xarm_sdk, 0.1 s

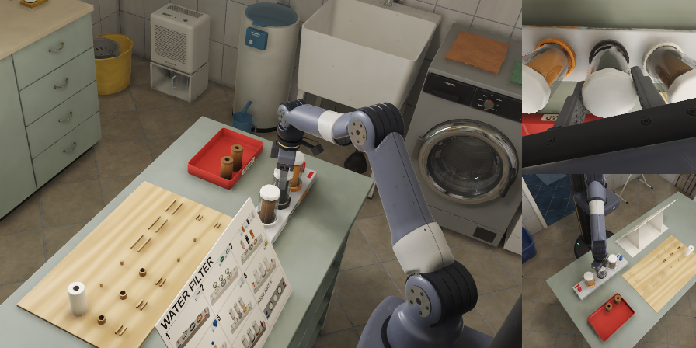R 545 -350 129, 0 0 -100, -31 95 0, 55. Base. Camera 155 884 1198, 27 -72 -64, -90 -43 10
arm.set_servo_cartesian([545.0, -350.5, 128.9, -180.0, 0.0, -161.8])
arm.set_gripper_position(426)
base.move(0.0, 0.0, 0.0)

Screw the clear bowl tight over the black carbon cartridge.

arm.set_servo_cartesian([545.1, -350.2, 128.1, -180.0, -0.1, -188.8])
arm.set_gripper_position(349)
